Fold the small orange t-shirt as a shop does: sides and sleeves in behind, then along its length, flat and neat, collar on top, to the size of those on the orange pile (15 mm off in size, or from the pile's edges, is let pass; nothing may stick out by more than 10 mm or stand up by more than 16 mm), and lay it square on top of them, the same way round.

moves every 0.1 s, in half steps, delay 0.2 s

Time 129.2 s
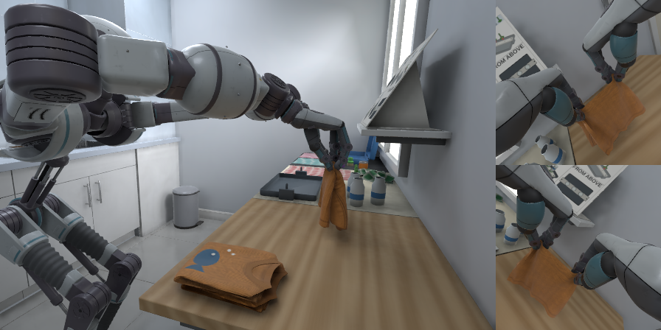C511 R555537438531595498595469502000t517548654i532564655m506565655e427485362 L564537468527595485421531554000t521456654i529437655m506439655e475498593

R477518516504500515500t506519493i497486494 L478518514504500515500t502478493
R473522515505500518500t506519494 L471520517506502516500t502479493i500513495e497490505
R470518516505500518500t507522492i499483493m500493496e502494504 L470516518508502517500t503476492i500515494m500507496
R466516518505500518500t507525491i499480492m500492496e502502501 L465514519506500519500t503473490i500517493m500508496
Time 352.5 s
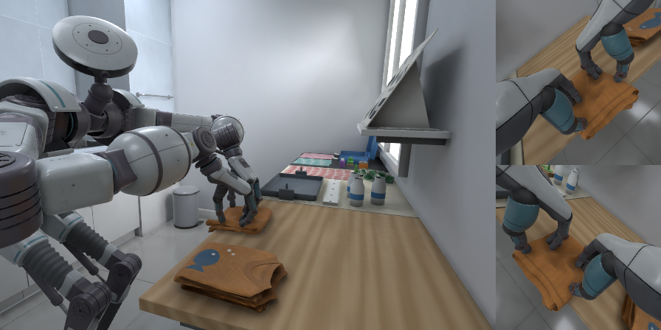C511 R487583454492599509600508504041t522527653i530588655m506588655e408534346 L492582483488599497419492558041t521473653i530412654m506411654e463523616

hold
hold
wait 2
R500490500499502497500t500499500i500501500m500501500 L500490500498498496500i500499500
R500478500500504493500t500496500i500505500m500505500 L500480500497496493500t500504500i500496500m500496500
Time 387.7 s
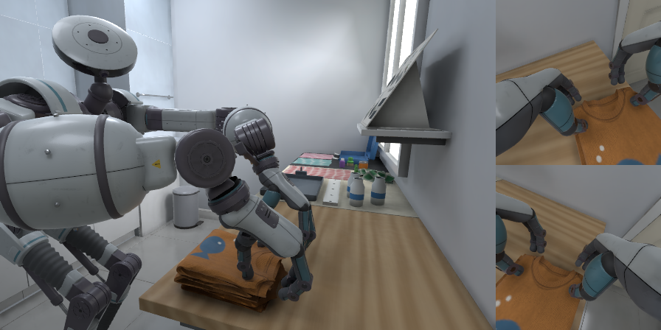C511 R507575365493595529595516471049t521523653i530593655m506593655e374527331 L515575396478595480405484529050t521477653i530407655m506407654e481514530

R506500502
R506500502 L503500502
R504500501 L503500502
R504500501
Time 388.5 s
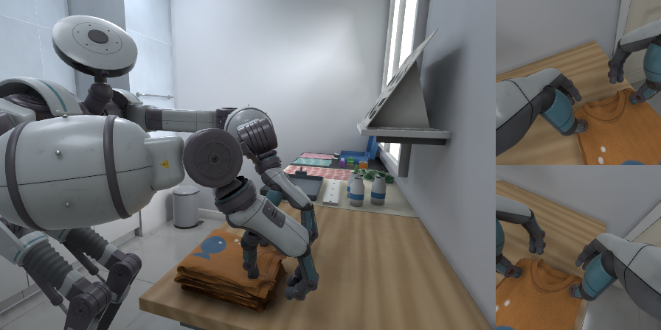C511 R510575366493595529595516471050t521523653i530593655m506593655e376527332 L517575397478595480405484529050t521477653i530407655m506407654e481514530

R500504500 L502504501
R500506500 L502506501
R500508500 L500508500
hold
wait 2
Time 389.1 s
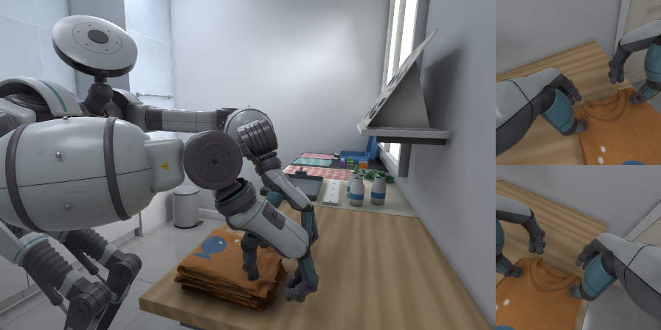C511 R510576366493595529595516471049t521523653i530593655m506593655e376528332 L517576397478595480405484529050t521477653i530407655m506407654e481515530

R497502501t500499500 L497502501
R494502501 L494502501
R492500502 L494502501
R492500502 L492500502
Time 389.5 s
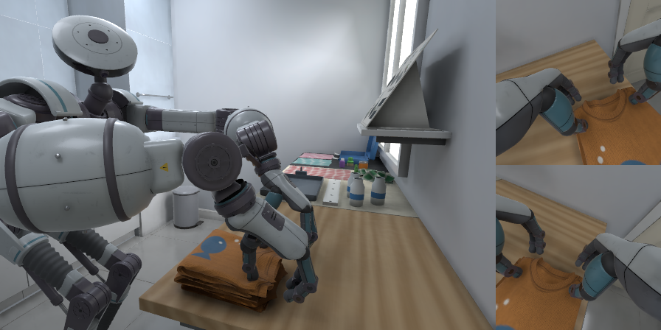C511 R509576366493595529595516471050t521523653i530593655m506593655e376528332 L516576397478595480405484529050t521477653i530407655m506407654e481515530

R492500502 L489500502
R493500503 L490500500
R496500502 L494500501
hold
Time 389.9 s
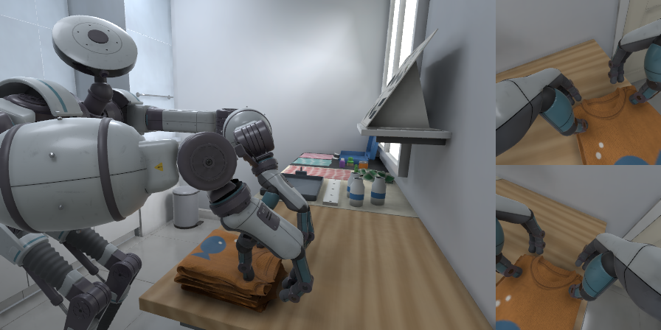C511 R507576366493595529594516471050t521523653i530593655m506593655e374527331 L514576397478595480405484529050t521477653i530407655m506407654e481515531

Lt500501499
hold
hold
R498494499 L500496500
R497488501499500497500 L500490500499500497500
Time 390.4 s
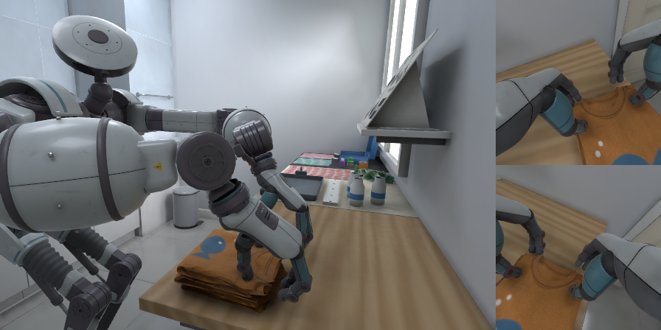C511 R507576366493595529595516471050t521523653i530593655m506593655e374527331 L514576397478595480405484529050t522477653i530407655m506407654e481515531

R497484501 L499482502t499501501
R497482501499500497500 L497480501499500497500t500500501e501482506
R496478499499500494500e491486496 L496480502499500494500
R493476500497500493500 L493478503498500492500
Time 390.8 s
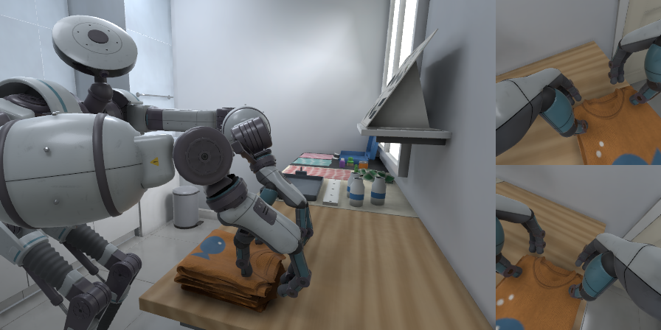C511 R507574366494596529595514471050t521522653i530593655m506593655e373527331 L514573397479596479405486529051t521478653i530407655m506407654e481514532

R484474501495500487500 L487474505495500487500
R474476506495500479500 L477474509494500481500
R462474510492502473500 L467474513493502475500
R451474515490502472500 L454474517493502471500
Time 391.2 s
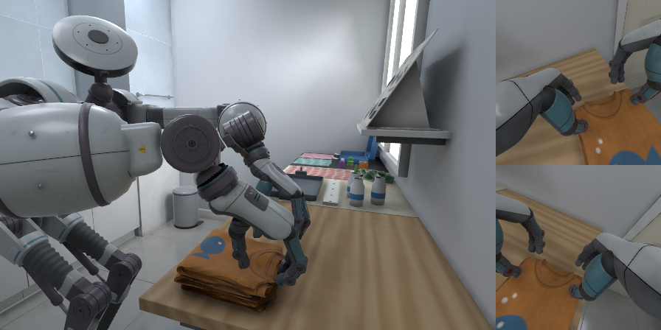C511 R505569366502597526596506471050t521522653i530593655m506593655e369524330 L512569398487596477404494529051t521478653i530407655m506407654e482510534

R443476516492502470500 L448478520492502470500e503482531
R438480516492502470500 L443482519492502470500e502484526
R434488518490500469500 L442488521490500469500e501492520
R433492520489500466500 L439490521489500466500
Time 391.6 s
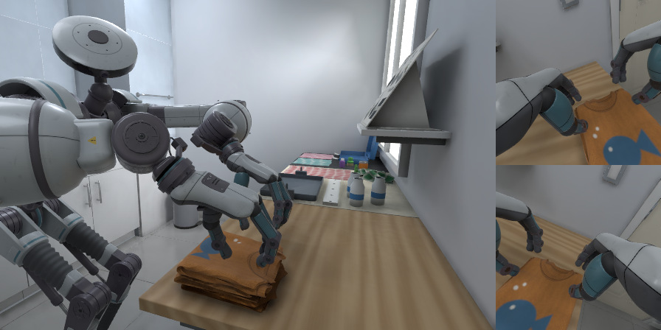C511 R495563369523595519594483470050t521522653i530593655m506593655e351519327 L503563402507595471406516530051t521478653i530407655m506407654e482507541

R431494518491498467500 L438494520491500467500
R433496520492498470500 L440496520493500468500e501508498
R438500516490500472500 L446500519492500470500e500506493
R444504515492500473500e438484513 L450502516492500473500e499508484
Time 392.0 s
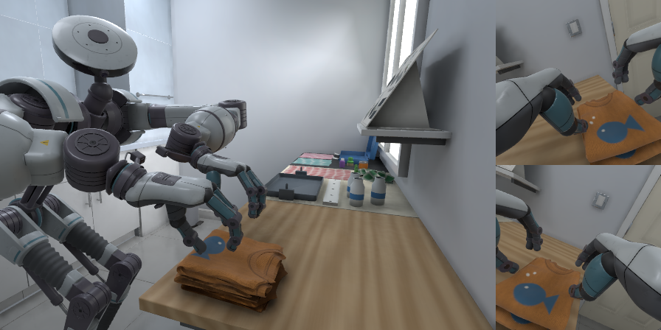C511 R482561373546588512587459472050t521522653i530593655m506593655e331509328 L491561406530588463413541527051t521478653i530407655m506407654e482507544

R449506514492500473500 L453508516494500474500e500512486
R449512514493500475500 L454514514494500477500e499518480
R450520512494500481500 L457520514495500479500e499520480
R460524509492500483500 L462524513495498479500e498522474
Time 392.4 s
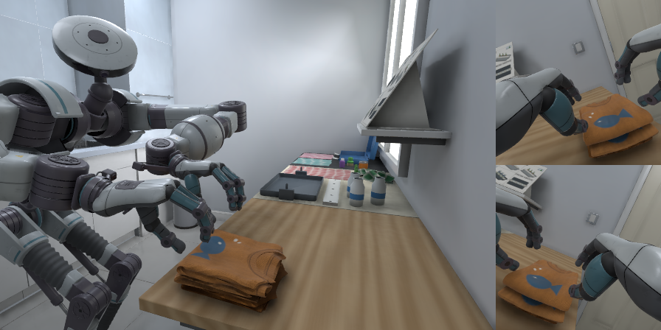C511 R470561376563577507576440475050t521522653i530593655m506593655e317504331 L481560410547578458423560524051t521478653i530407655m506407654e482508542

R471526507494498484500 L472528510497498483500e499522477
R484526506497498491500 L483528503497500491500e498518482
R493524503498500496500 L493524503498500496500
R497520501 L496522502
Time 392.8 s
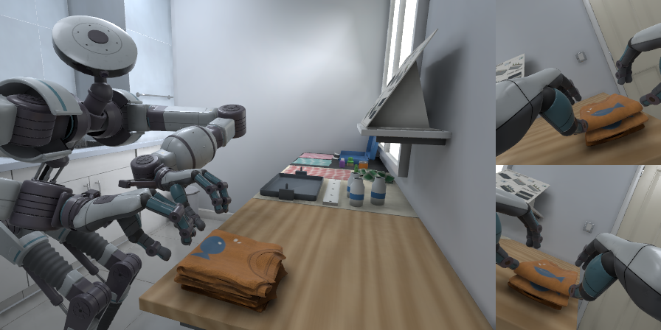C511 R463565378572569504568430479050t521522653i530593655m506593655e310505333 L474565412556569455432570522051t521478653i530407655m506407654e482513538

R497518501 L497520501
R497516501 L498516499
R500514500 L500512500
hold
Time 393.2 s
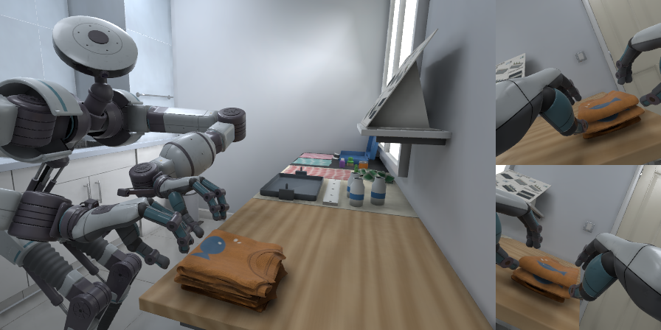C511 R462569378573568504567429479050t521522653i530593655m506593655e311506332 L473569412557568454433571521051t521478653i530407655m506407654e482516536

hold
L500500500
hold
L501500498
R503502499 L504502498
R507502497 L507502497
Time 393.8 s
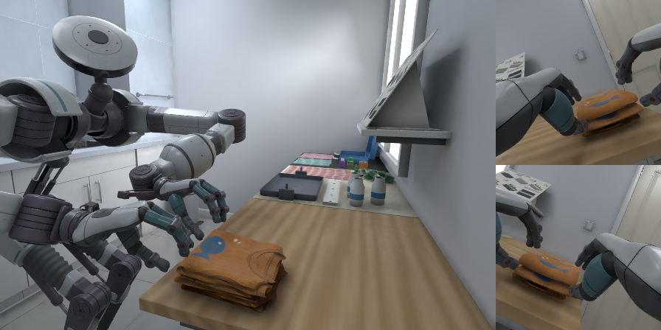C511 R462570378573568504567429479050t521522653i530593655m506593655e312506332 L473570412557568454433571521051t521478653i530407655m506407654e482518536

R509502497 L508502498e500492500
R509502497 L509502497
R509502497 L509502497
R509502497 L509502497
